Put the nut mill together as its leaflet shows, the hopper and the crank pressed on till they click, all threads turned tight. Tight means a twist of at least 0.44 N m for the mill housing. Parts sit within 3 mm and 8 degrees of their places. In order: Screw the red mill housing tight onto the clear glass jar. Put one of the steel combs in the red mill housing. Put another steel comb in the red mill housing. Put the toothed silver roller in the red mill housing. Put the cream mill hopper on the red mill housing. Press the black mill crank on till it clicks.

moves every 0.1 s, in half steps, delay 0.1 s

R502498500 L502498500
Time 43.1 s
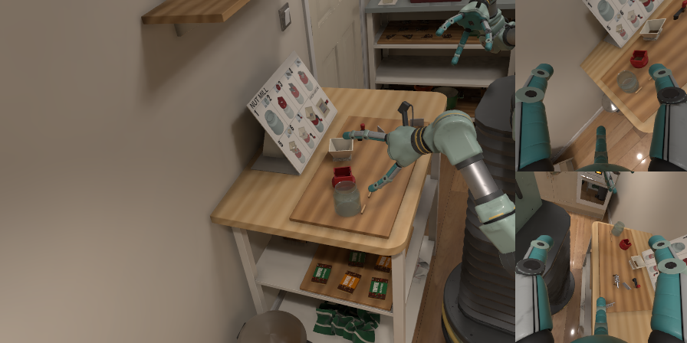C535 R625664597446550432428515568142t500418647i571541647m429541647e682693667 L538677495438552558572510568142t500582647i571459647m429459647e602694417

B499503501
B498511503
B495522505
B492533508
L497502486 B490543511
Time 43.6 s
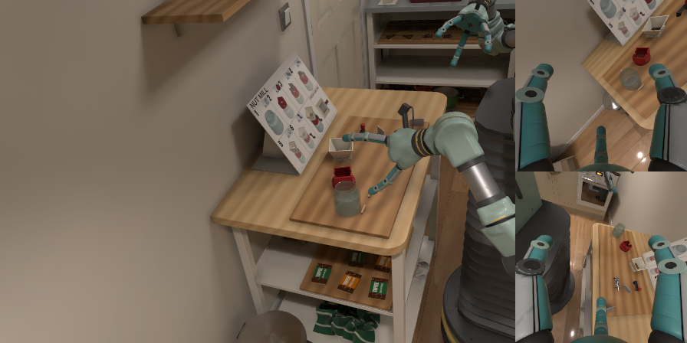C535 R623664593447549431427516567142t500418647i571541647m429541647e680693663 L537676490437552557572510569142t500582647i571459647m429459647e601694412

B488552513
B487558514
R502498498 B485562515
B485563516
L504496500 B485563516
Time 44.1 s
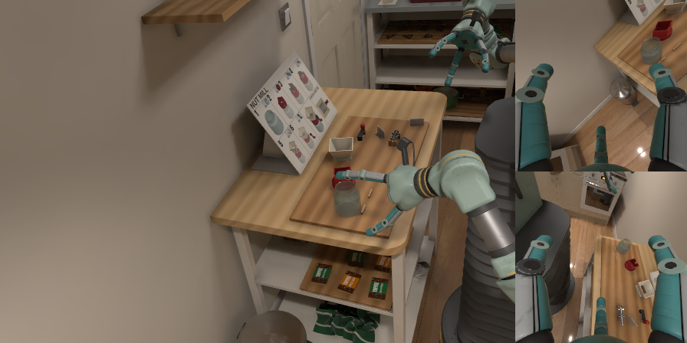C535 R609664562450550429424515564142t500418647i571541647m429541647e664693638 L529677454435552555568509573142t500582647i571459647m429459647e597694384

B486561516
B487557515
B488550513
B490542510
B493532508
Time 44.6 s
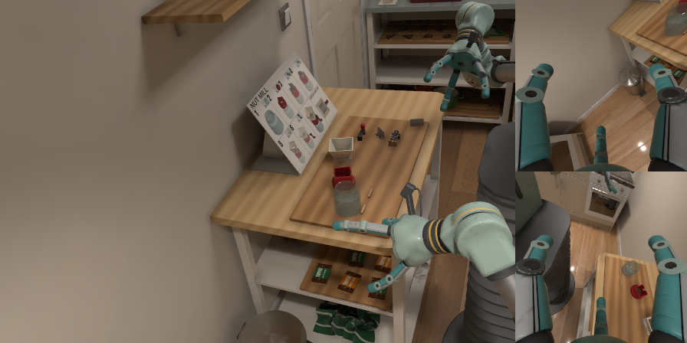C535 R597664529454550427421515560142t500418647i571541647m429541647e648693608 L522677418432552551564509576142t500582647i571459647m429459647e594694351

B496521505
B498509503
hold
hold
hold
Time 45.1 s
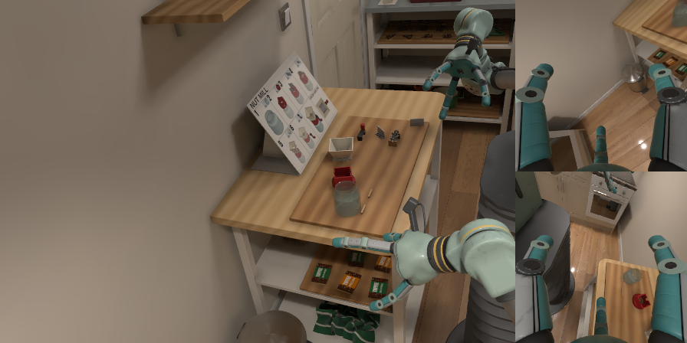C535 R595664523455550426420515558142t500418647i571541647m429541647e644693599 L521677410431552550563510577142t500582647i571459647m429459647e593693340

hold
hold
hold
hold
hold
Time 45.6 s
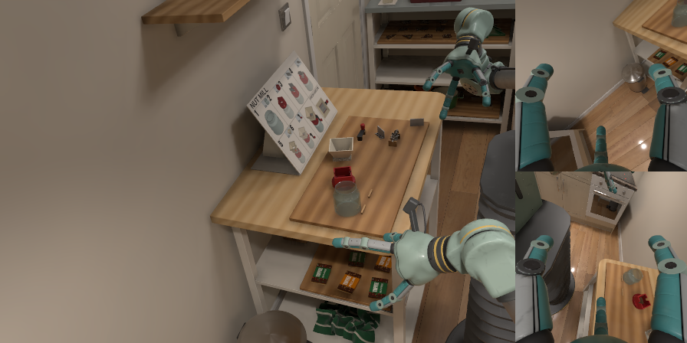C535 R595664522455550426420515558142t500418647i571541647m429541647e643693599 L521677410431552550563509577142t500582647i571459647m429459647e594694340

R504498502
hold
R502496496498498502500
R503494492498496504500
R501492490496492504500e498504498
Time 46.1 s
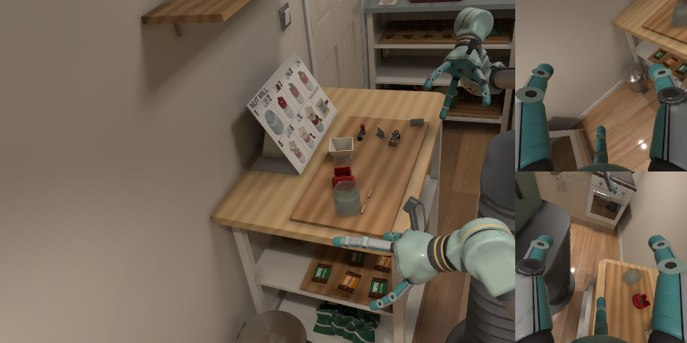C535 R595664522455549425420515558142t500418647i571541647m429541647e643693599 L521677410431552550563509577142t500582647i571459647m429459647e594694340

R501488486494490506500e498502498
R499484482492486507500e498504500
R497480478487484511500e496506496
R498476474485482513500e496510496
R496472472481480515500e494512494
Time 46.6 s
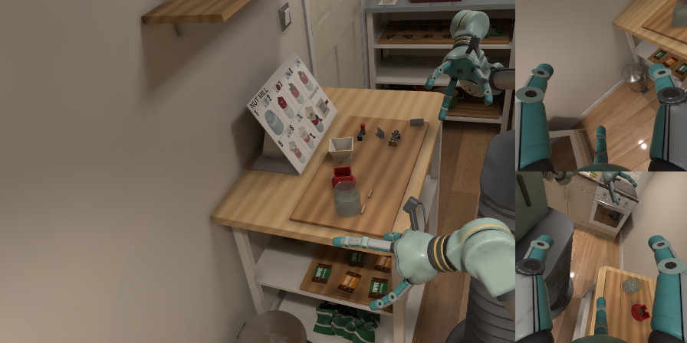C535 R594662519459543420415514551142t500418647i571541647m429541647e642693598 L521677410431552550563509577142t500582647i571459647m429459647e594694340

R494468470477480517500e495514492
R492464469473478518500e493516490
R492458469471478518500e493516492
R488452471467480520500e491516489
R484446473463482522500e491518487
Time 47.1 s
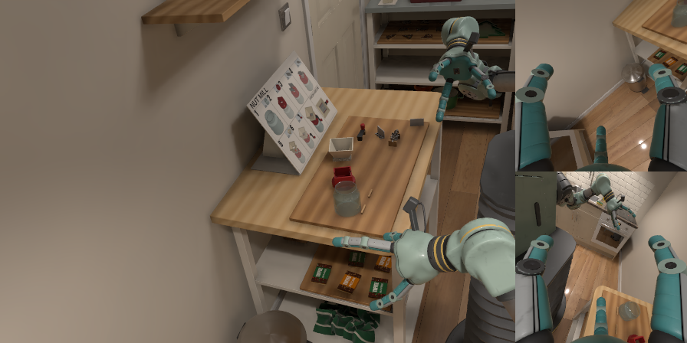C535 R593655513467526409408511537142t500418647i571541647m429541647e641696597 L521677410431552550563509577142t500582647i571459647m429459647e594694340

R479442477457484521500e491520485
R473438482453488521500e491522485
R467436488449492521500e491522485
R456436497447498519500e489524483
R445436507443504516500e489524483
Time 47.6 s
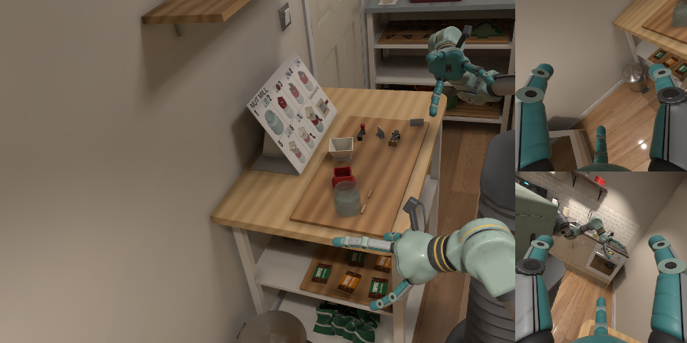C535 R588643508474495403403506525142t500418647i571541647m429541647e639699594 L521677410431552550563509577142t500582647i571459647m429459647e594694340

R431440518441512512500e489526481
R418448527441520508500e487526479
R405458538442526502500e487528479
R391474549442534496500e489528477
R378494558444542490500e489528477
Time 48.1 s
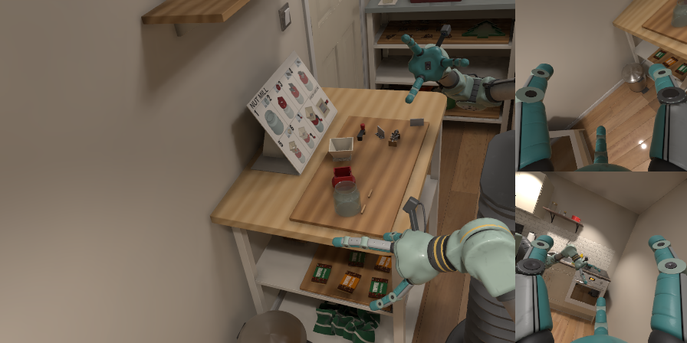C535 R573632513468459415405510531142t500418647i571541647m429541647e636703591 L521677410431552550563509577142t500582647i571459647m429459647e594694340

R366518566449548483500e490528475
R357544571455554475500e490528475
R349570575460558465500
R343590578461554451500e482522475
R345596576456542441500
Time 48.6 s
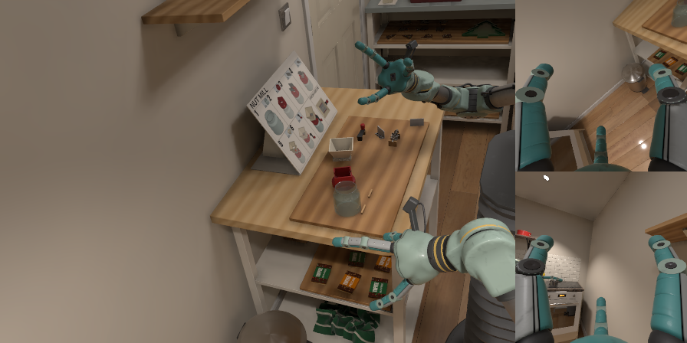C535 R546637526438443446422535552142t500418647i571541647m429541647e634708587 L521677410431552550563509577142t500582647i571459647m429459647e594694340

R351598569448528431500
R360600559443516426500e453494479
R371606548439510424500e449488479
R382618535441508422500e449488477
R394628521445506420500e449484477
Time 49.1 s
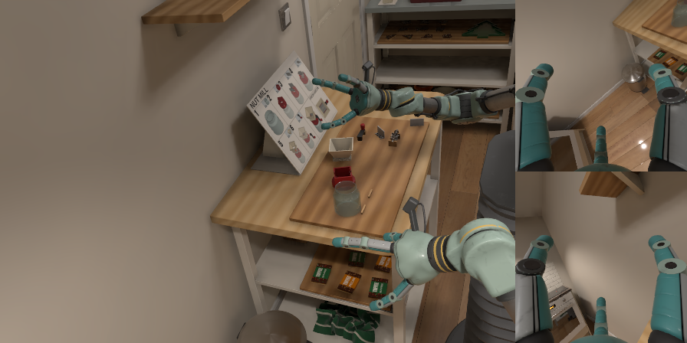C535 R517657539410464475456579542142t500418647i571541647m429541647e628709583 L521677410431552550563509577142t500582647i571459647m429459647e594694340

R409638508447506418500e449482477
R424642497451504419500e449480477
R441646484455502417500e449480477
R458646471461500417500e449476477
R474644464465498418500e451476477
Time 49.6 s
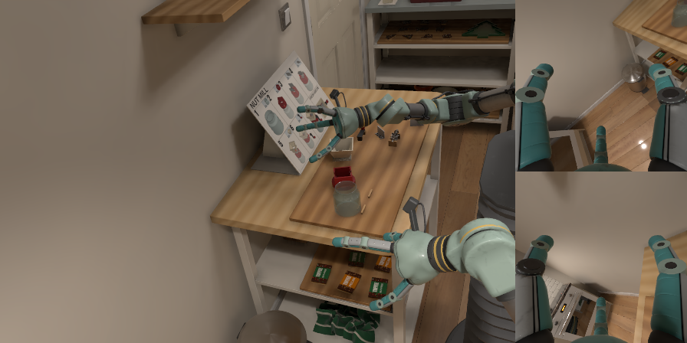C535 R500685540402507483505599512142t500418647i571541647m429541647e619706578 L521677410431552550563509577142t500582647i571459647m429459647e594694340

R490634461473496418500e451470479
R502622470485496421500e449458483
R513604485501496422500e447444487
R522586503515494425500e446430493
R531568518523492427500e446422493
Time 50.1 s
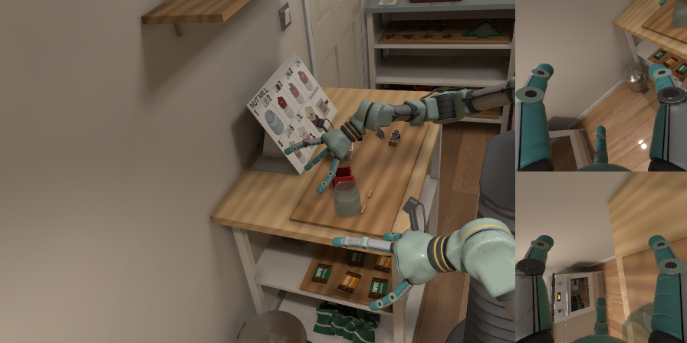C535 R498711535418553478554584500142t500418647i571541647m429541647e610701575 L521677410431552550563509577142t500582647i571459647m429459647e594694340

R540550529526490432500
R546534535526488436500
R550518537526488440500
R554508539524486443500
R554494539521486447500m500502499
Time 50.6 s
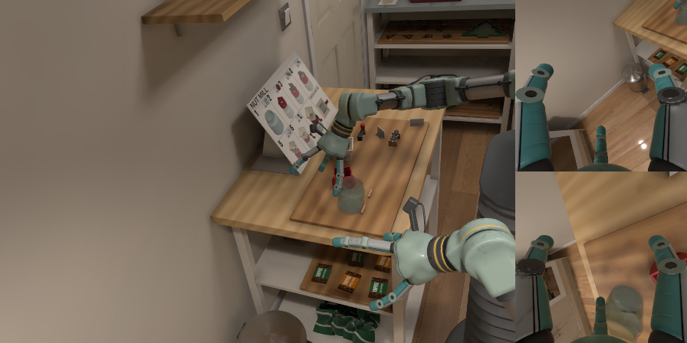C535 R506721540449585485584553515142t500418647i571541647m430538647e601687574 L521677410431552550563509577142t500582647i571459647m429459647e594694340

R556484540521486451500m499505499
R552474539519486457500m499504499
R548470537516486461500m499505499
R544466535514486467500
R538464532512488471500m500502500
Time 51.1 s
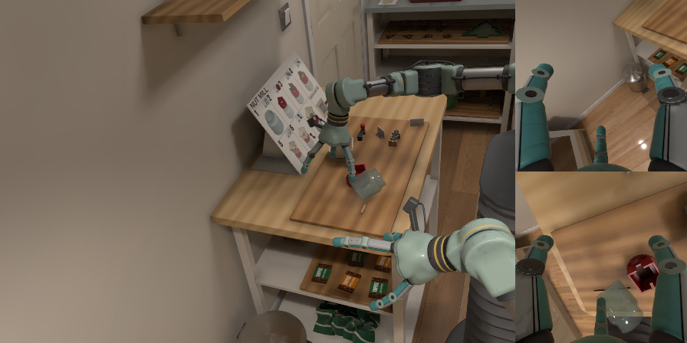C535 R516719547478597493593523528142t500418647i571541647m429542646e596674573 L521677410431552550563509577142t500582647i571459647m429459647e594694340

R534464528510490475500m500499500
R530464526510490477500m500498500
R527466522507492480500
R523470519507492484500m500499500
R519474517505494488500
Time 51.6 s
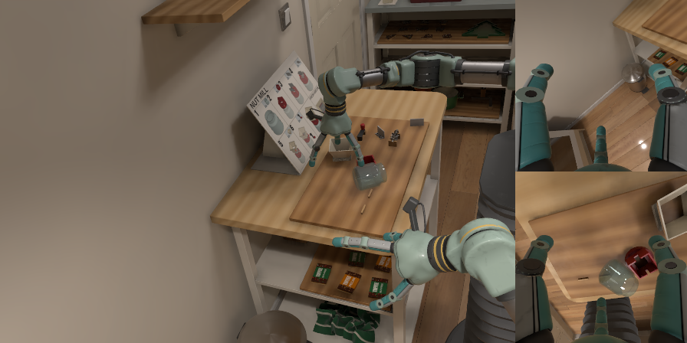C535 R522713553494600498593506536142t500418647i571541647m429542646e594665571 L521677410431552550563509577142t500582647i571459647m429459647e594694340

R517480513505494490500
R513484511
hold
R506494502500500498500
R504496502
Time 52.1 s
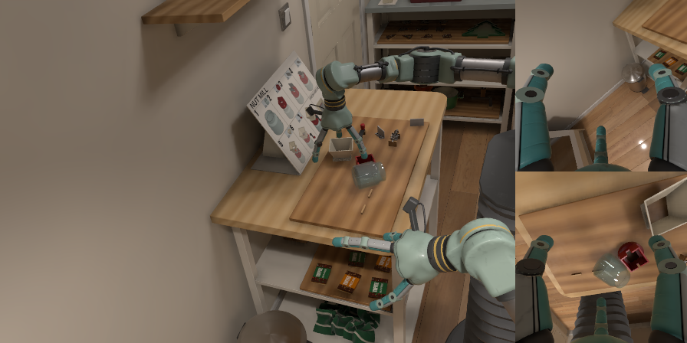C535 R525710555500600500592500538142t500418647i571541647m429541646e593662571 L521677410431552550563509577142t500582647i571459647m429459647e594694340

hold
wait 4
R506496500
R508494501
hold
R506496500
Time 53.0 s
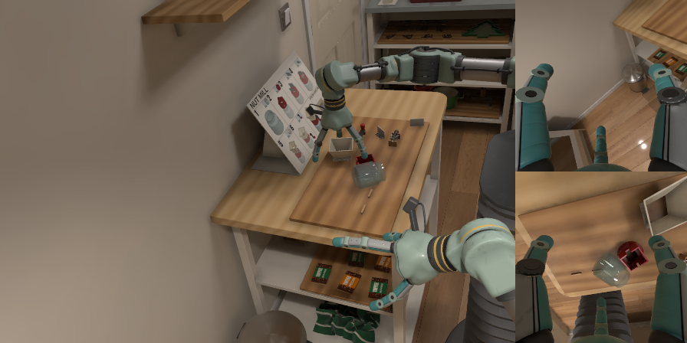C535 R525710555500600500592500538142t500418647i571541647m429541646e593661571 L521677410431552550563509577142t500582647i571459647m429459647e594694340

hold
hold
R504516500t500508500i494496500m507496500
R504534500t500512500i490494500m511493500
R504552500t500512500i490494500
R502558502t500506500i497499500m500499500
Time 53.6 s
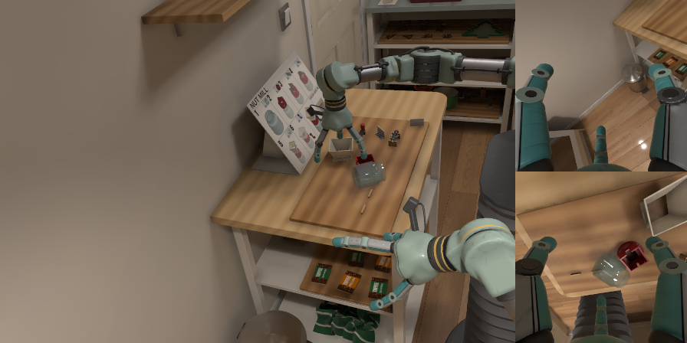C535 R525711555500600500592500538134t500425647i565537647m435538647e593662571 L521677410431552550563509577142t500582647i571459647m429459647e594694340

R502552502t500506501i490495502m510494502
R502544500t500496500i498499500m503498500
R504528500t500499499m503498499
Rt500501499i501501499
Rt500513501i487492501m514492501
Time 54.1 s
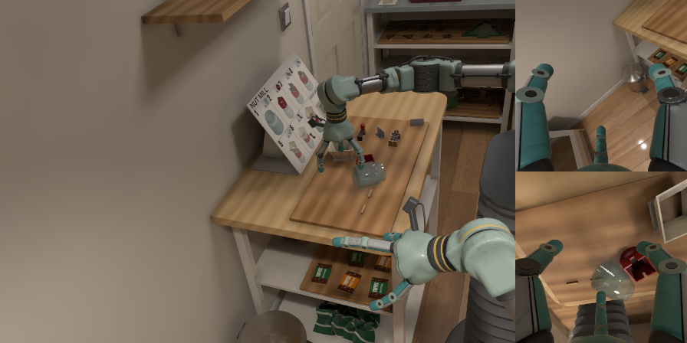C535 R525721555500600500592500538118t500430647i557533648m443532647e594669571 L521677410431552550563509577142t500582647i571459647m429459647e594694340

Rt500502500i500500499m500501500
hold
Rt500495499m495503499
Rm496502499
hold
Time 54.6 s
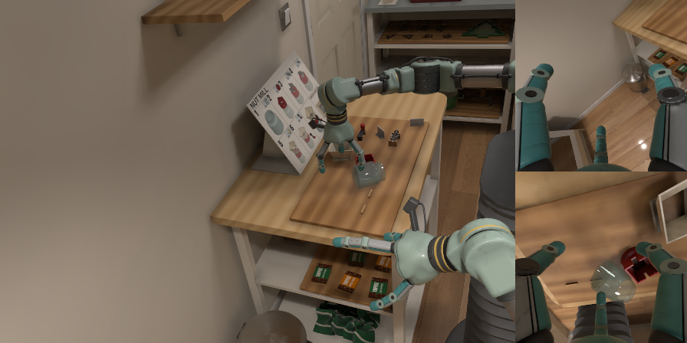C535 R525722555500600500592500538116t500433647i556533647m443533647e594670571 L521677410431552550563509577142t500582647i571459647m429459647e594694340

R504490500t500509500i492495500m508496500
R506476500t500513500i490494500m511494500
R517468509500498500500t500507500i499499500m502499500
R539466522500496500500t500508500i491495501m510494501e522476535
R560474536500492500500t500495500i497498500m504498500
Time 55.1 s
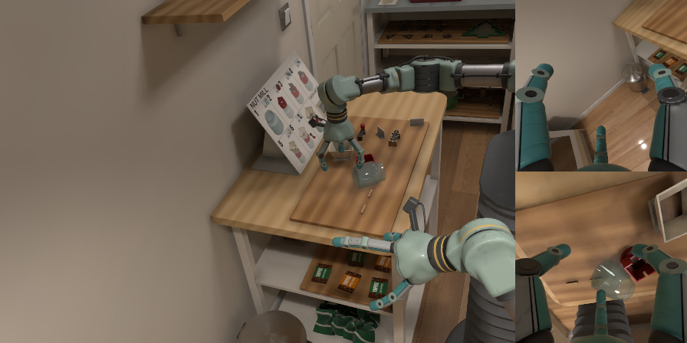C535 R526720555500600500592500538100t500443647i550529646m449529646e594668571 L521677410431552550563509577142t500582647i571459647m429459647e594694340

R575484545500488500500t500498500
R581494547500488500500t500499500
R579498547500488500500i499499500m502499500
R570500540500490500500t500513499i484491498m516491498
R556500532t500503500i500501500m500500501
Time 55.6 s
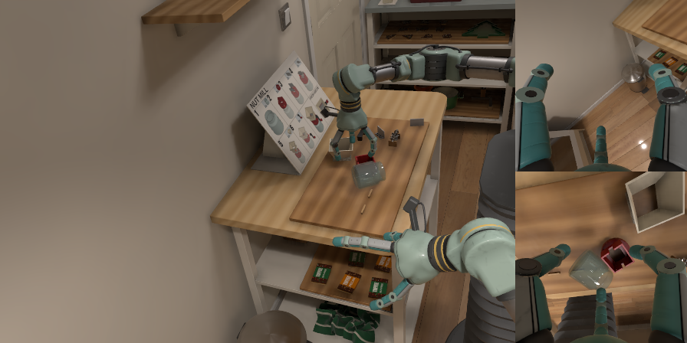C535 R538717562500600500590500544094t500443647i547527647m453527646e605667584 L521677410431552550563510577142t500582647i571459647m429459647e594694340

R541500523500494498500i503502500m497502500
hold
Ri504502500
hold
Rm499500500
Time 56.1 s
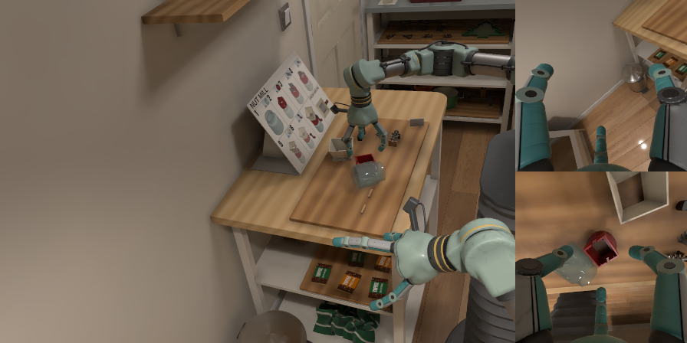C535 R545718567500600501588500548091t500446647i546527647m454527646e611667589 L521677410431552550563509577142t500582647i571459647m429459647e594694340

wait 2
R504514502t500502500i497498500m504498500
R504532500t500506500i492495500m508495500
R504552500t500502500i497498500m503498500
R502562502t500499500i502501500m498501500
R502570502
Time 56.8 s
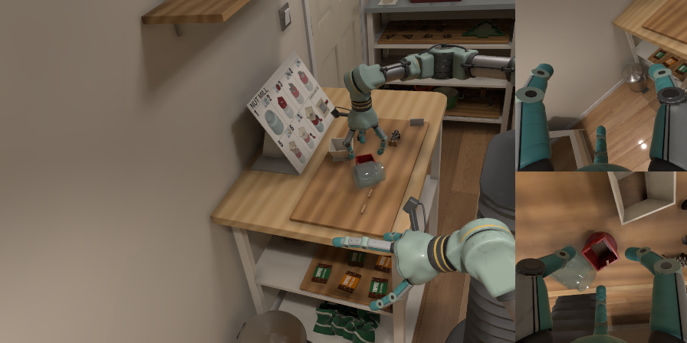C535 R545723567501600500588499548082t500449647i542524647m458524646e612670589 L521677410431552550563509577142t500582647i571459647m429459647e594694340

R502572500
R504568500500500502500
R504560500
R504548502
R502536500
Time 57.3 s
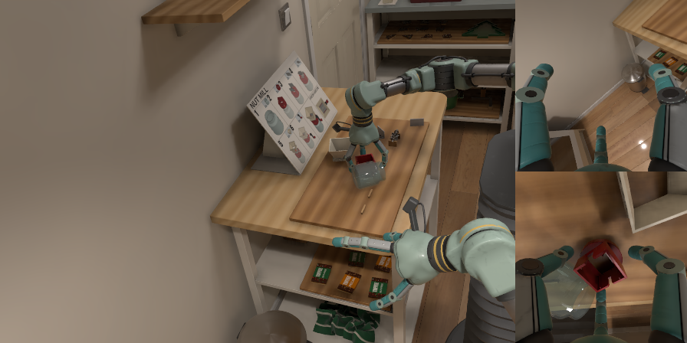C535 R545736567500600500588500548090t500447647i546526647m454526646e613679588 L521677410431552550563509577142t500582647i571459647m429459647e594694340

R502522500
hold
hold
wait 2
Rt500504500i496498500m504498500
Rt500505500
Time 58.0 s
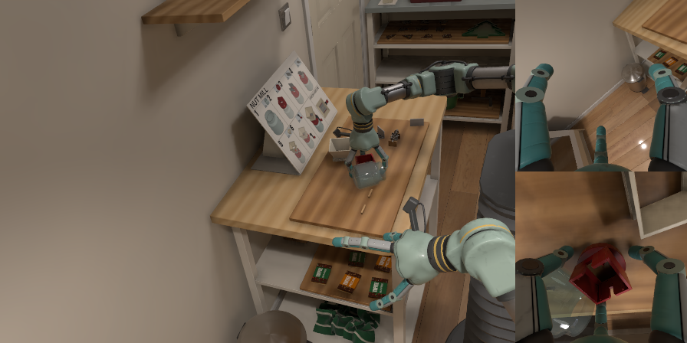C535 R545740567500600500588500548090t500447647i546526647m454526646e613683587 L521677410431552550563509577142t500582647i571459647m429459647e594694340

Ri496498500m505498500
Rt500505500i496497500m504497500
Rt500505500i496497500m504497500
Rt500505500i496497500m504497500
Rt500505500i496498500m504498500
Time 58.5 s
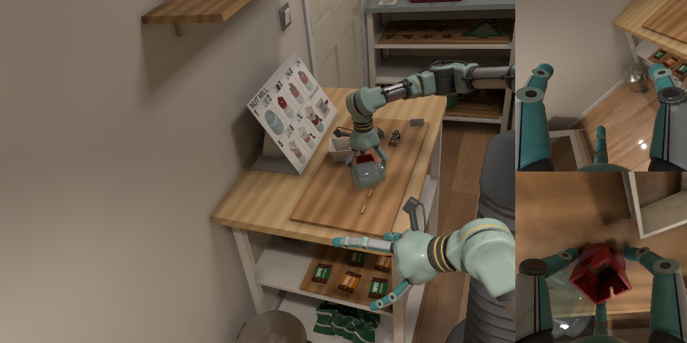C535 R545740567500600500588500548075t500455647i540523647m460523646e613683587 L521677410431552550563509577142t500582647i571459647m429459647e594694340

Rt500505500i495498500m504498500
Rt500501500i495498500m501500500
Rt500505499i493496499m507496499
Rt500511497i486491496m515491496
Rt500517496i480488494m522487494
hold
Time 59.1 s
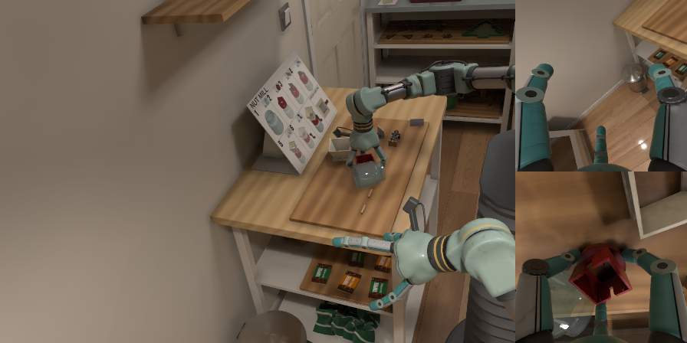C535 R545740567500600500588500548068t500458646i537521646m463521646e613683587 L521677410431552550563509577142t500582647i571459647m429459647e594694340

Rt500516496
R502498500m519489495
hold
hold
hold
R504498500
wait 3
R505490508
R507484518
R516482535500502500500
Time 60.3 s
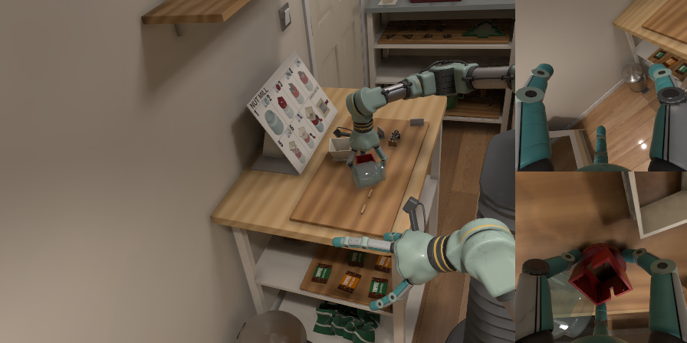C535 R545740567500600500588500548067t500459646i536521646m464521646e613683587 L521677410431552550563509577142t500582647i571459647m429459647e594694340

R523486550500504500500
R527492556498506500500
R527494554
R523500544500504500500
R518504535
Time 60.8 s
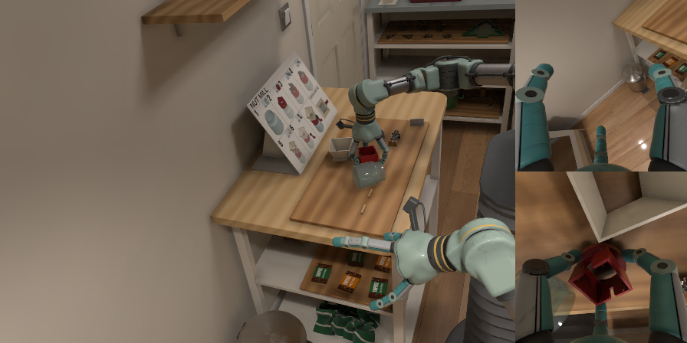C535 R549738576500600500589500545067t500459646i536521646m464521646e618681591 L521677410431552550563509577142t500582647i571459647m429459647e594694340

R513508523
R509510515500502500500
hold
hold
R504500502
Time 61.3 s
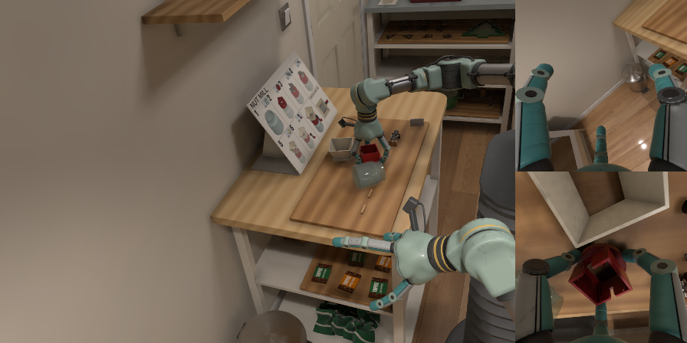C535 R551740580500600500590500544067t500459646i536521646m464521646e620682592 L521677410431552550563509577142t500582647i571459647m429459647e594694340

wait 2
R504500500t500508499i490494498m510494498
Rt500499500i499500500m501500500
Rt500498500i501501500m499501500
Rt500497500i502501500m498501500
R502500500t500497500i503502500m497502500
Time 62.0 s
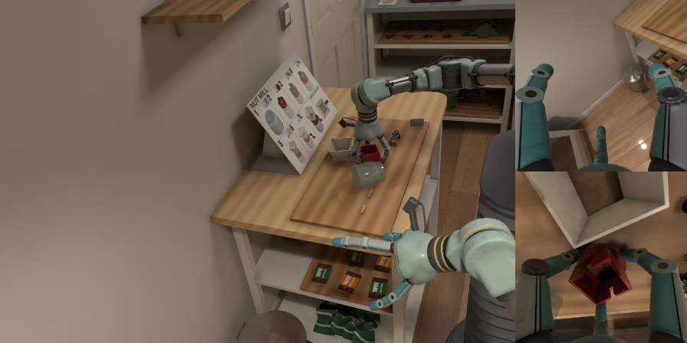C535 R551740580500600500590500544071t500456647i538522646m462522646e621683592 L521677410431552550563509577142t500582647i571459647m429459647e594694340

R502496500t500492500i507504500m493504500
R502474500t500487500i512507500m488507500
R502444498500502502500i510506500m490506500
R504404492498512506500
R507372482495526510500
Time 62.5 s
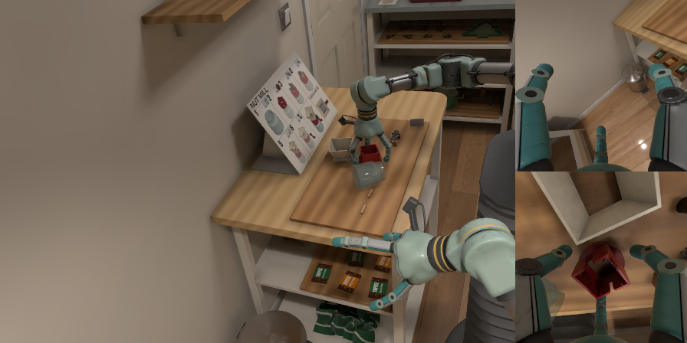C535 R551736580500600500590500544097t500444647i549528647m451528647e620681593 L521677410431552550563509577142t500582647i571459647m429459647e594694340

R512358469491548517500
R517358457488566525500
R519372447484578529500
R522390443480582531500
R522412441474584530500
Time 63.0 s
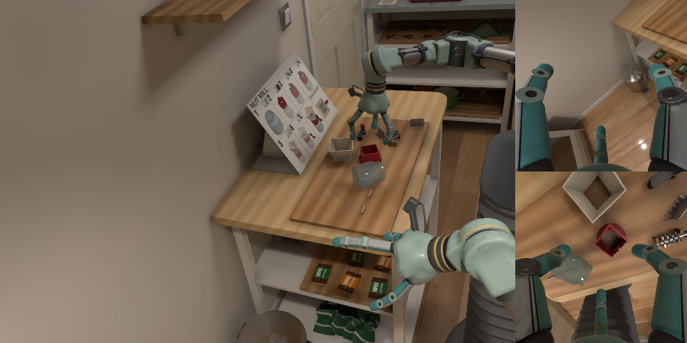C535 R552711573485599497598515510099t500443647i550529647m450529646e625667598 L521677410431552550563509577142t500582647i571459647m429459647e594694340

R520430441470584530500
R520450441466582530500
R520470441464582530500
R520490441460580530500
R520510441456578527500
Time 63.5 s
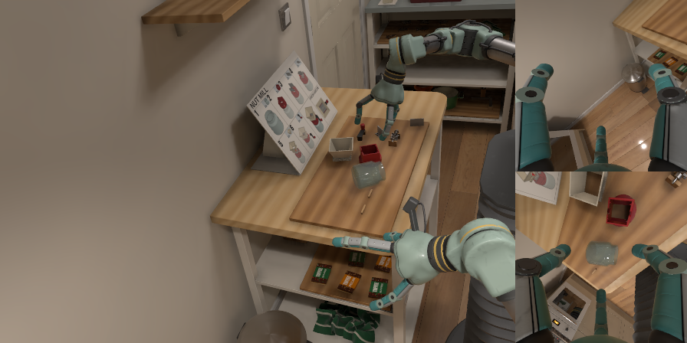C535 R555700561463593493584530454099t500442647i550529647m450529646e634661602 L521677410431552550563509577142t500582647i571459647m429459647e594694340

R520530441452576527500
R520548441448574527500
R520566441446570527500
R520576443446566525500
R517576451453556521500
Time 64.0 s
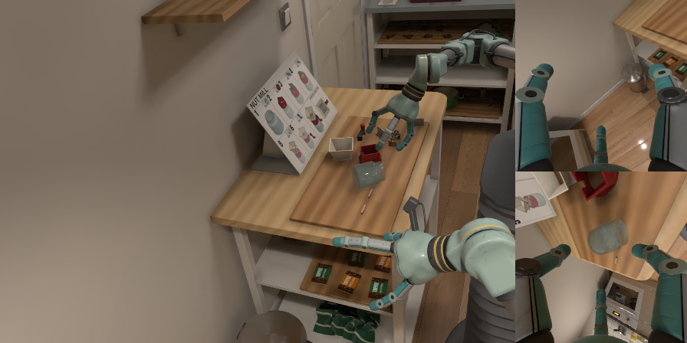C535 R557708550442581489545521413099t500442647i550529647m450529646e641670604 L521677410431552550563509577142t500582647i571459647m429459647e594694340

R515566459459546517500
R510552469469534514500
R510538477477524511500
R507524486486516507500
hold
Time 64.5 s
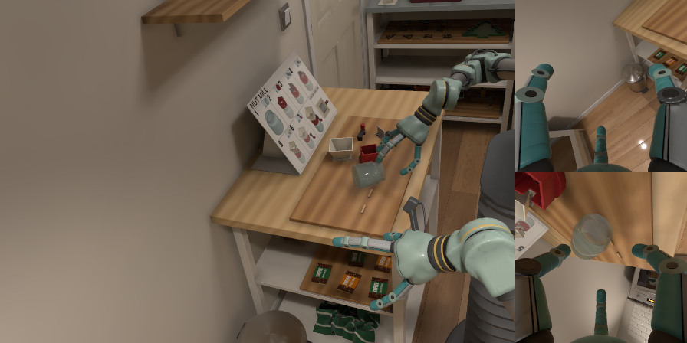C535 R559719543432572488519502402099t500442647i550529647m450529646e645686602 L521677410431552550563509577142t500582647i571459647m429459647e594694340

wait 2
R502498500
hold
Rt500493500i490494500m509495500
Rt500497501m510494500
Rt500491499i490494500m510494500
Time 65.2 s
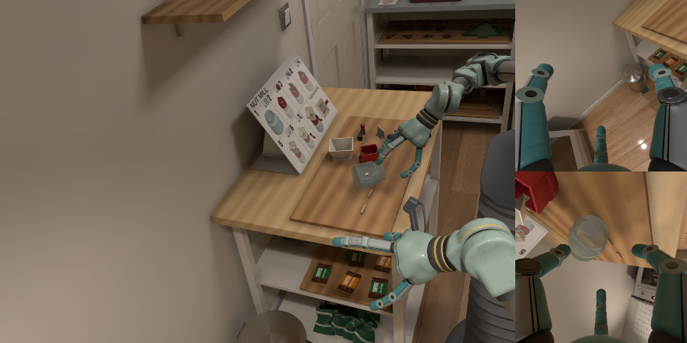C535 R559720543430571489516500401098t500441647i549528647m451528647e646688601 L521677410431552550563509577142t500582647i571459647m429459647e594694340

Rt500492499i492495500m508495500
Rt500492499i493496500m507496500
Rt500495500i493496500m507496500
Rt500496500
Rt500496500
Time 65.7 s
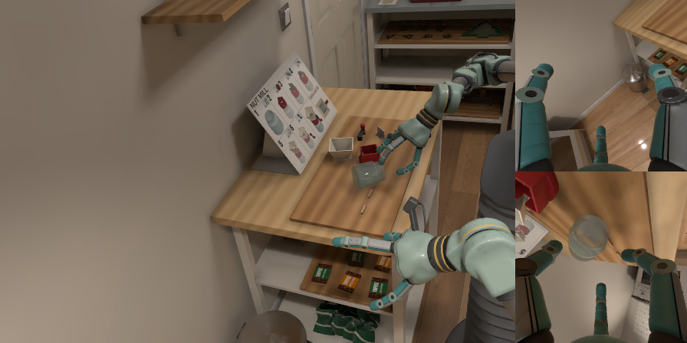C535 R559720543430571489516500401085t500430646i536520647m464521647e646688601 L521677410431552550563509577142t500582647i571459647m429459647e594694340

Rt500495500
Rt500495500
Rt500495499
Rt500495499
Rt500495499
Rt500496499
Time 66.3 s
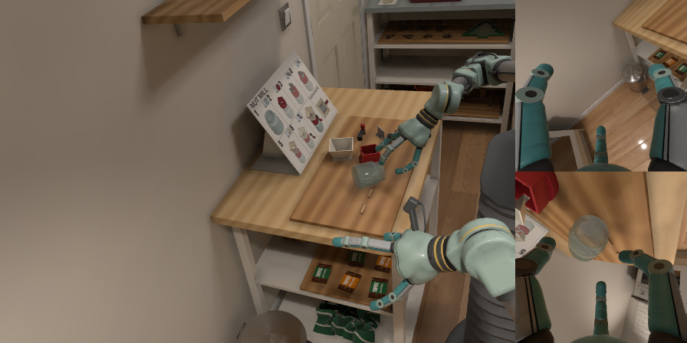C535 R559720543430571489516500401088t500421645i533519647m467519647e646688601 L521677410431552550563509577142t500582647i571459647m429459647e594694340

Rt500496499
R502498500t500494499
R494506502t500495499
R486514503t500494498
R476524502500498500500t500493497
R470530502t500493497
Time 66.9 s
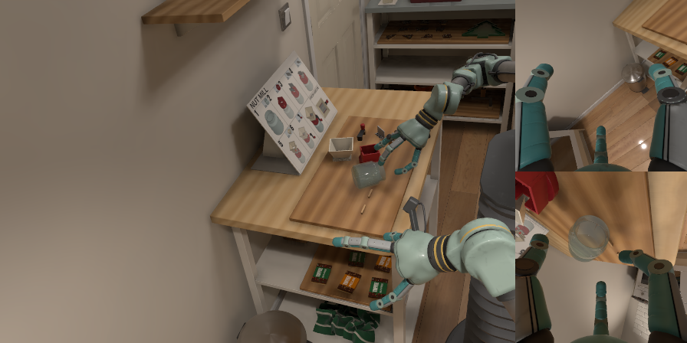C535 R558721543430571489516500401093t500412644i533519647m467519647e646689601 L521677410431552550563509577142t500582647i571459647m429459647e594694340

R466534502t500494498
R464536498t500495497
R464536498t500494496
R466534494t500495497
R470530496t500496498
